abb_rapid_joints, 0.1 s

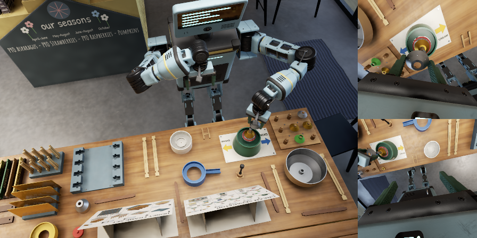R joints 130 22 -68 100 -61 115 -91, 357 -78 495, 0 0 -100, 0 -100 0, 110. L joints 122 42 -108 108 98 -80 20, 457 195 222, 0 1 -100, -70 -72 -1, 57. Torso joints 476. Base. Camera 1189 -226 1469, -56 2 -83, 15 98 -8
T_ROB_R: MoveAbsJ [130.5,21.9,-67.6,99.8,-60.7,114.6,-91.2], vmax, fine, tool0;
T_ROB_R: g_MoveTo 110.0;
T_ROB_L: MoveAbsJ [121.6,42.0,-107.5,108.3,97.7,-79.6,19.7], vmax, fine, tool0;
T_ROB_L: g_MoveTo 57.5;
Set_torso [475.5];
Set_base [0.0,0.0,0.0];

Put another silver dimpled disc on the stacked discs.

T_ROB_R: MoveAbsJ [130.5,21.8,-67.6,99.7,-60.7,114.6,-91.1], vmax, fine, tool0;
T_ROB_L: MoveAbsJ [119.9,39.8,-107.4,108.2,96.5,-78.3,22.1], vmax, fine, tool0;
T_ROB_L: g_MoveTo 55.1;
Set_base [-0.2,-0.2,0.0];
